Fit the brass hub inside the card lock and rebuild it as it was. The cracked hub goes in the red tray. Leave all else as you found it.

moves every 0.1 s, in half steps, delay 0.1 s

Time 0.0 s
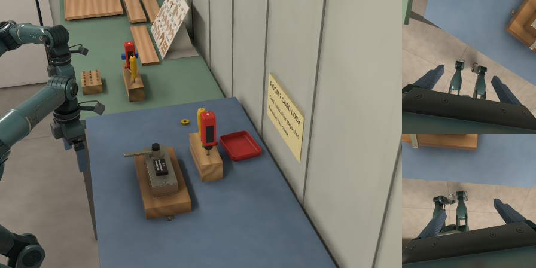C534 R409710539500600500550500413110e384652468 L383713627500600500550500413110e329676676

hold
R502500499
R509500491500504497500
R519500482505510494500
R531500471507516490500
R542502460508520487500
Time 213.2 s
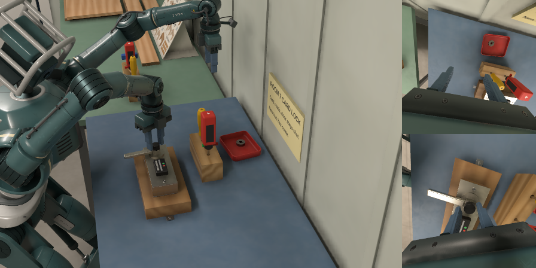C534 R456742598500600500565500576034e428656536 L502705662500600500522500403070e434673682

R500502500501388502500
R500500500501388502500
R500500500502388499500e520526483
R500500500502388499500
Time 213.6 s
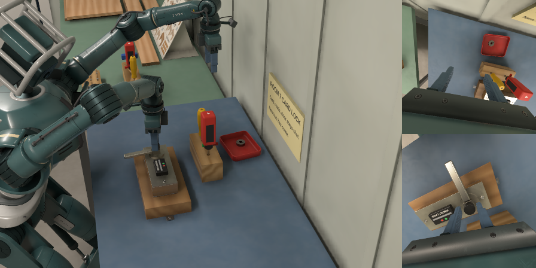C534 R456742598499600500498500600034e434663530 L502705662500600500522500403070e434673682

R498500501500386500500
R500502500500386500500
R500502500500388500500
R500500500500388500500e511524492
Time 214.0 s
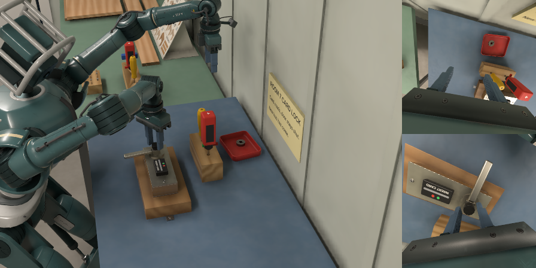C534 R456742598500600500424500565034e438669527 L502705662500600500522500403070e434673682

R500500500500388500500
R500500500500386500500
R500500500500386500500
R500500500500386500500e510522493
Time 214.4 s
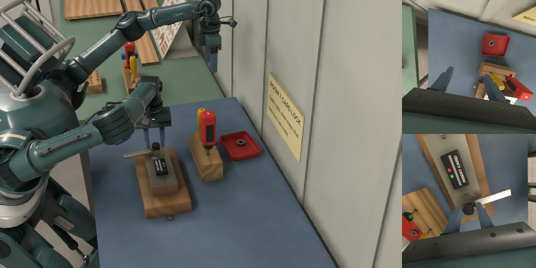C534 R456742598501600500403501477034e441675525 L502705662500600500522500403070e434673682

R500502500500388500500
R500502500500388500500
R500500500500386500500
R500500500500386500500e506518498
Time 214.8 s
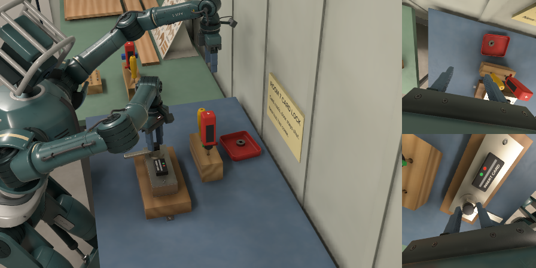C534 R456742598501600500442501418034e443681524 L502704662500600500522500403070e434673682

R500500500500388500500
R498500501500388500500
R500502500500388500500
R500500500500390500500
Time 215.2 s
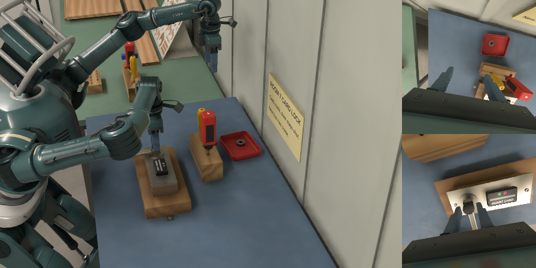C534 R456742598501600501522501403034e444685523 L502705662500600500522500403070e434673682

R502500499500392500500e503512500
R500500500500406500500
R500500500500428500500
R500500500500456500465
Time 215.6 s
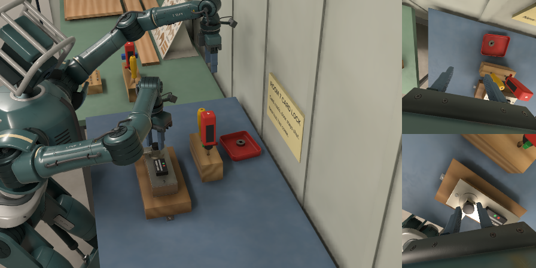C534 R456742598500600501589500455034e445689523 L502705662500600500522500403070e434673682

R500500500499482498500
hold
R500500500500500500500
hold
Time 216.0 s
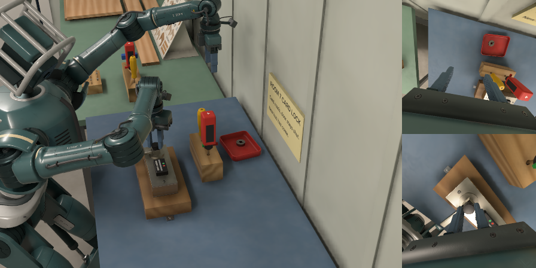C534 R456742598500600501596500473025e445689523 L502705662500600500522500403070e434673682

hold
R500500500500514500500
R500500500500538500500
R500500500500564500500
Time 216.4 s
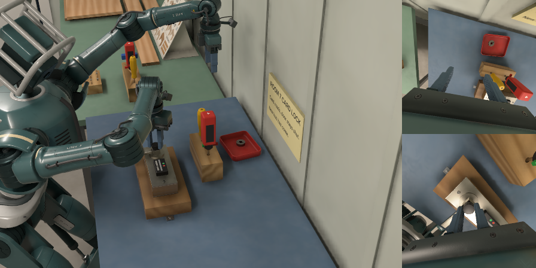C534 R456742598500600501595500470024e445689523 L502705662500600500522500403070e434673682

R500500500500588500500
R500500500500604500500
R500502500500610500500e494478502
R502502499500612500500
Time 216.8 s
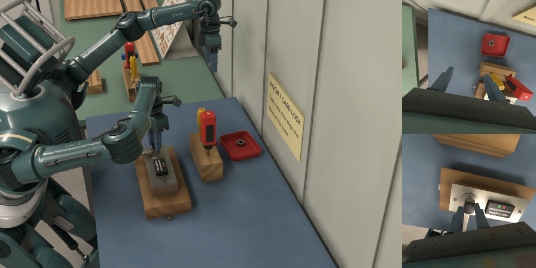C534 R456742598501600501553500415024e445687523 L502705662500600500522500403070e434673682

R502502499500614500500
R502502499500614500500
R502502499500612500500
R502502496500612500500e491474501
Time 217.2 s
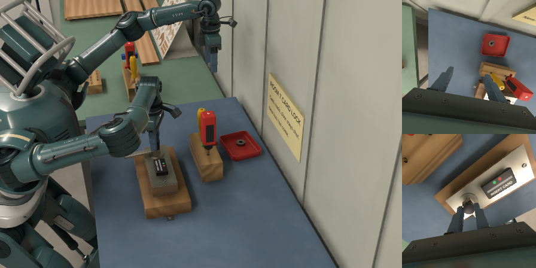C534 R456742598501600500473500404024e443683524 L502705662500600500522500403070e434673682

R502502496500614500500
R502502496498614501500
R501502494498614501500
R501502494498614501500
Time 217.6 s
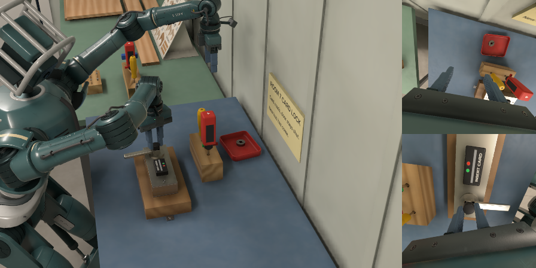C534 R456742598500600500411501455024e442678525 L502705662500600500522500403070e434673682

R498502494498614501500e486470508
R498502494498614501500
R498502494498614501500
R498502494498614501500
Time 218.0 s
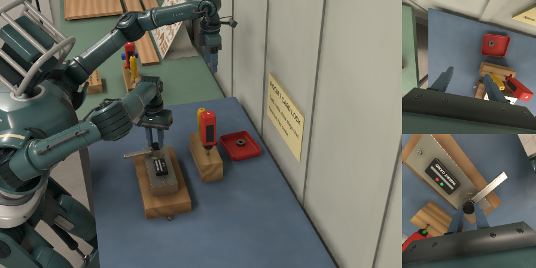C534 R457742598501600501407500537024e439672526 L502705662500600500522500403070e434673682

R496502495497612502500
R496502495498612504500e482468516
R495502496500612503500
R495502496498614501500
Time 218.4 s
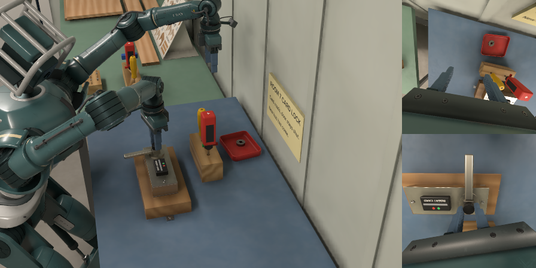C534 R457742598500600500455500589024e436666529 L503705662500600500522500403070e434673682

R495502496498614501500
R493502497498612501500
R493502497498612501500
R494502499500612503500
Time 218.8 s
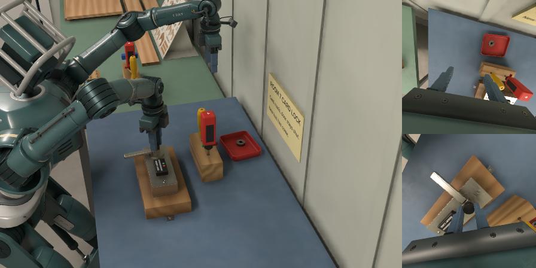C534 R457742598501600500546499589024e431660533 L502705662500600500522500403070e434673682

R494502499500612503500
R496504501498614501500
R496504501498614501500
R496504501501610502500
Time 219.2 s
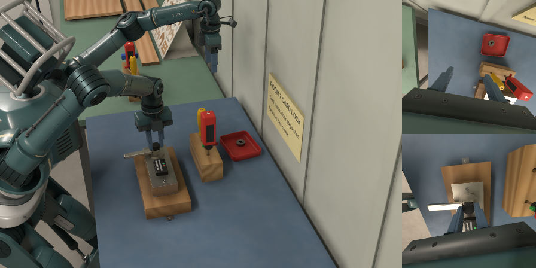C534 R457742598501600500597499525024e425653538 L502705662500600500522500403070e434673682

R498504501501606502500
R498504501498594501500e465482540
R498504501498572501500e457482550
R498504501501546502500e462486547
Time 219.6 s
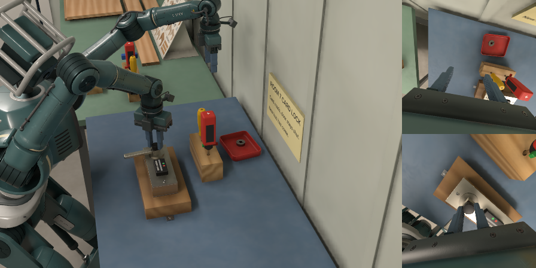C534 R456742598501600500589500455024e418649546 L502705662500600500522500403070e434673682

R500504500500520500500
hold
hold
R500504500500498500510
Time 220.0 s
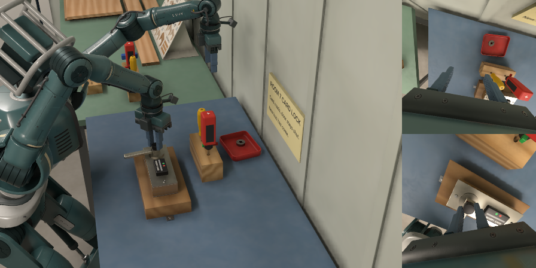C534 R456742598501600500582500442024e412647552 L502704662500600500522500403070e434673682

hold
hold
hold
R500500500500486500500
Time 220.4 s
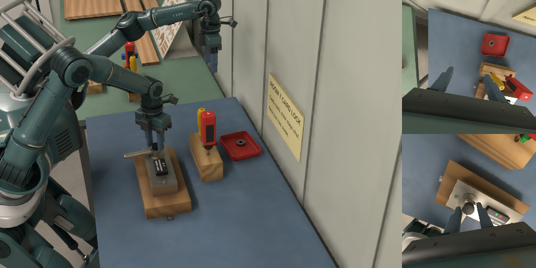C534 R456743598501600501582500442034e413647552 L502705662500600500522500403070e434673682

R500500500500462500500
R500498500500434500500
R500500500500410500500
R498500501500396500500e545522453
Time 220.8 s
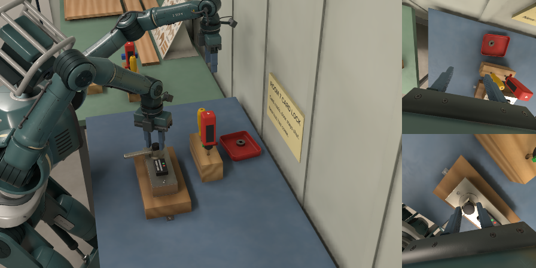C534 R456743598501600500594500466034e415648549 L502705662500600500522500403070e434673682

R500500500500392500500
R502500499500390500500
R500500500500388500500
R498500501500388500500
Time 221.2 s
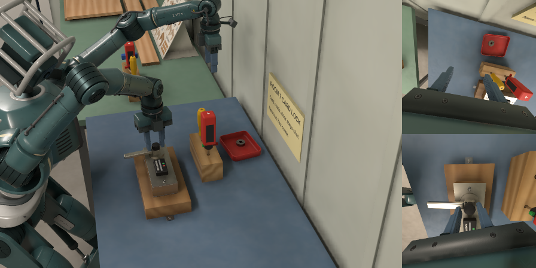C534 R456743598500600500585500552034e424652539 L502705662500600500522500403070e434673682

R500500500500388500500
R500500500500388500500
R500500500500388500500
R500500500500386500500
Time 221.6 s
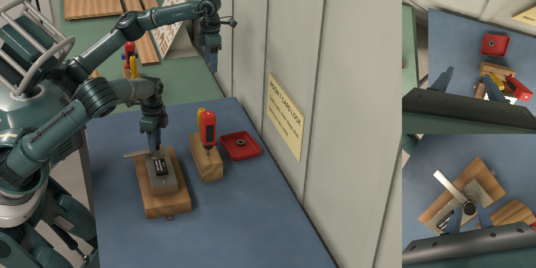C534 R456743598500600500519500598034e431659533 L502705662500600500522500403070e434673682

R500500500500386500500
R500500500500388500500
R500500500500388500500
R500500500500388500500e515526487
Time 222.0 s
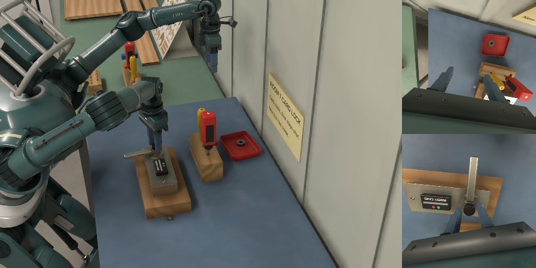C534 R456743598500600499439501580034e436666529 L502705662500600500522500403070e434673682

R500500500501386502500
R500500500500386500500
R502500499500388500500
R500500500500388500500e510522493
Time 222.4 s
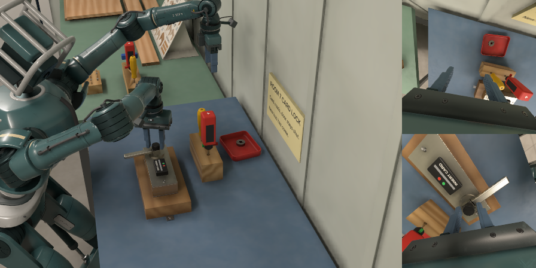C534 R456743598500600500402500519034e439673526 L502705662500600500522500403070e434673682

R500500500500388500500
R500500500500386500500
R500500500500386500500
R500500500500386500500e508520497
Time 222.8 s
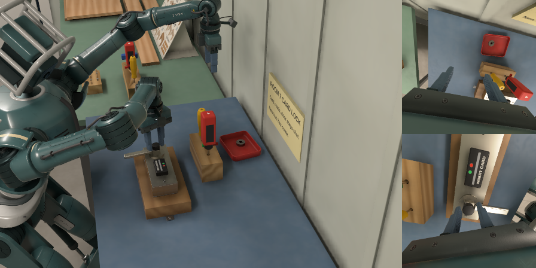C534 R456743598501600500420500440034e442678525 L502705662500600500522500403070e434673682

R500500500500388500500
R500500500500388500500
R500502500500386500500
R500500500500386500500
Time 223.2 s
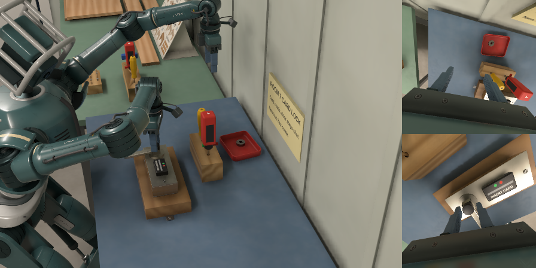C534 R456743598501600500502500400034e443683523 L502705662500600500522500403070e434673682

R500500500500388500500e504514499
R500500500500390500500
R500500500500392500500
R500500500500408500500
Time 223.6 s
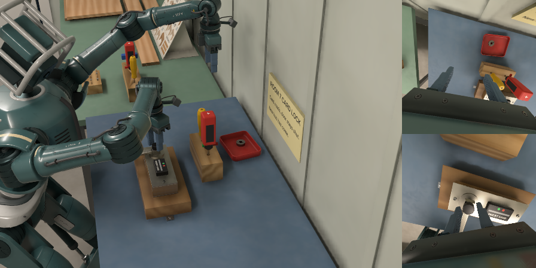C534 R456743598500600501575500433034e445687523 L502705662500600500522500403070e434673682

R500500500500430500500
R500500500500454500465
R500500500500480500500
hold
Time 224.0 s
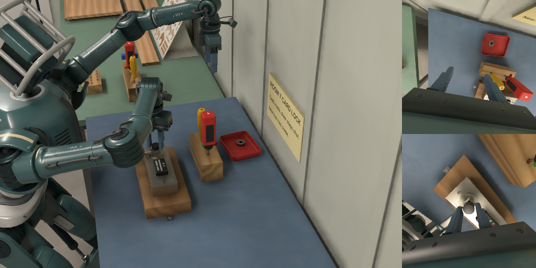C534 R456743598500600501596500473026e445690523 L502705662500600500522500403070e434673682

hold
R500500500500514500500
R500500500500538500500
R500500500500566500500e497486502
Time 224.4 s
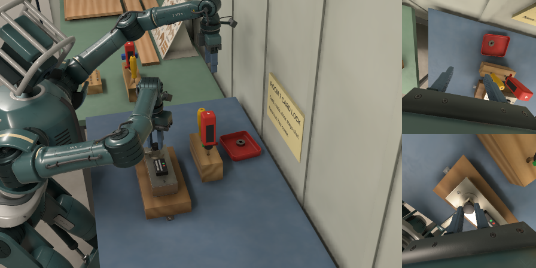C534 R456743598500600501595500470025e445690523 L502705662500600500522500403070e434673682

R500500500500588500500
R500500500500602500500
R500500500498610501500
R502500499498612501500e494476505
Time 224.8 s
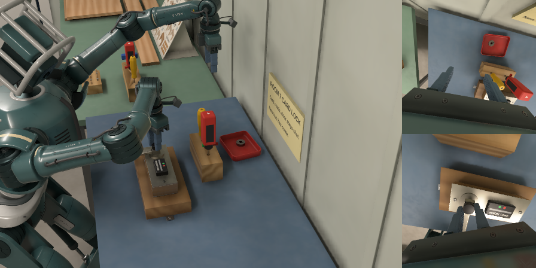C534 R456743598500600501562500421025e445687523 L502705662500600500522500403070e434673682

R502500499500614500500
R502500499499614498500
R503500498499614498500
R502500496500614500500
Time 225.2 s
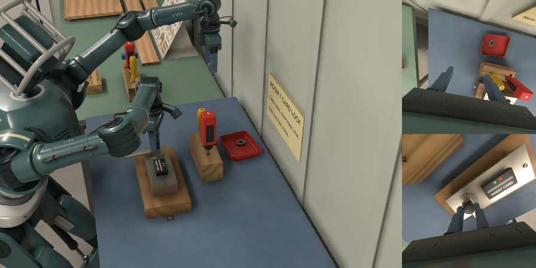C534 R456743598500600501473501404025e443683524 L502705662500600500522500403070e434673682

R502500496498612501500e491474504
R502502496498614501500
R501502494497614500500
R501502494497614500500
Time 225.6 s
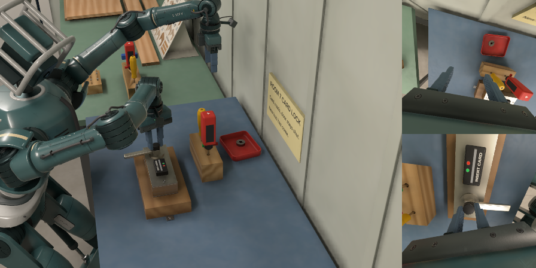C534 R456743599501600501410501455025e442678525 L502705662500600500522500403070e434673682

R500502493498614501500e487470509
R498502494497614502500
R498502494497612502500
R497502492497612502500
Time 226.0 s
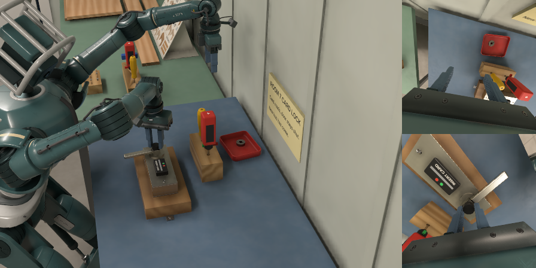C534 R457743599501600501407501537025e439672526 L502705662500600500522500403070e434673682

R495502494498614501500
R495502494500614503500e481468514
R494502495500614503500
R495502496498612504500
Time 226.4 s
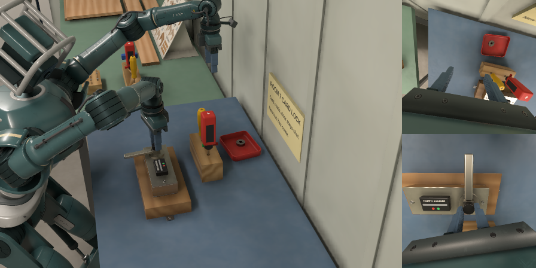C534 R457743598501600501465500594025e436666529 L503705662500600500522500403070e434673682

R495502496498612504500
R493502497500612503500
R493502497498614501500
R494502499498614501500
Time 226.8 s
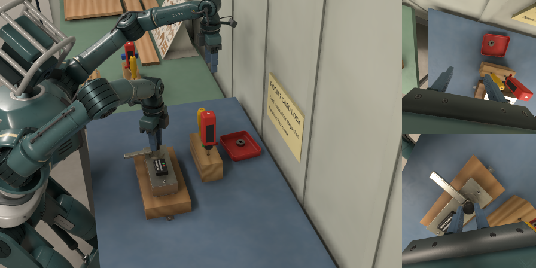C534 R457743598500600501546499589025e431660533 L502705662500600500522500403070e434673682

R494502499498612501500e467468533
R496502501500612503500
R496502501500614503500
R496502501498610501500
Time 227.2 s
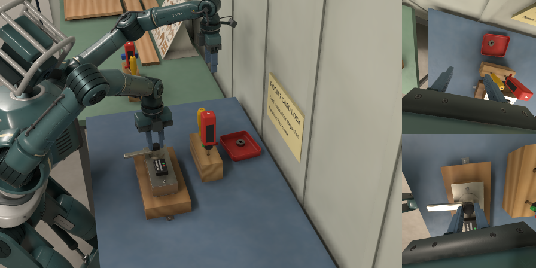C534 R457743598501600501593499536025e425653539 L502705662500600500522500403070e434673682

R498502501498606501500
R498502501500594503500
R498504501501572502500e464486543
R498502501500544500500e463488544
